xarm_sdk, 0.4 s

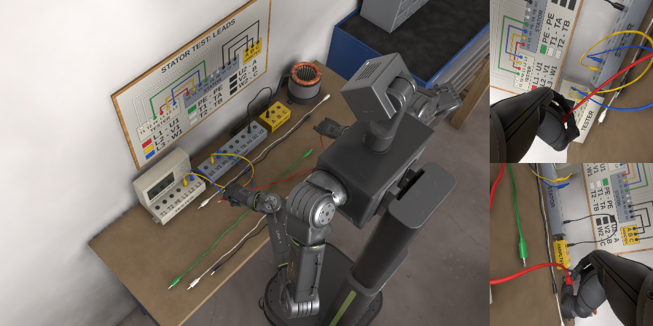R 339 -250 933, 46 -43 -78, 85 45 26, 2, tips 15 28 91, 16 48 92, 6 38 52, -8 36 47, -18 35 43. L 374 211 957, 41 45 -79, -91 14 -39, 0, tips 15 -36 87, 17 -44 88, 6 -38 52, -8 -37 47, -18 -35 43. Base. Camera -180 704 2383, 37 -38 -85, -72 -70 1
right.set_servo_cartesian([339.4, -249.5, 932.9, 161.7, 34.9, 107.3])
right.set_gripper_position(22)
right.move_thumb(14.6, 28.2, 90.9)
right.move_index(15.6, 47.9, 92.1)
right.move_middle(5.8, 37.8, 52.4)
right.move_ring(-8.2, 35.7, 47.4)
right.move_little(-18.3, 35.2, 42.9)
left.set_servo_cartesian([374.3, 211.2, 956.9, -153.9, 28.0, -85.9])
left.set_gripper_position(0)
left.move_thumb(15.0, -35.7, 86.9)
left.move_index(17.2, -44.3, 88.2)
left.move_middle(5.7, -38.2, 52.0)
left.move_ring(-8.1, -36.6, 46.5)
left.move_little(-18.2, -35.2, 42.7)
base.move(0.0, 0.0, 0.0)

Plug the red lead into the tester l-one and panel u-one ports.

right.set_servo_cartesian([363.7, -147.3, 961.0, 154.4, 27.6, 113.6])
right.set_gripper_position(0)
right.move_thumb(18.1, 51.6, 74.2)
right.move_index(20.6, 26.0, 74.0)
right.move_middle(5.8, 37.3, 53.1)
right.move_ring(-8.2, 36.2, 46.8)
right.move_little(-17.9, 34.4, 43.4)
left.set_servo_cartesian([389.2, 235.2, 984.1, -150.1, 14.0, -78.4])
left.move_thumb(16.4, -42.3, 84.7)
left.move_index(17.7, -37.7, 86.0)
left.move_middle(5.7, -38.3, 53.0)
left.move_ring(-8.2, -36.8, 46.1)
left.move_little(-17.8, -35.2, 42.7)
base.move(-0.1, 0.1, 0.0)
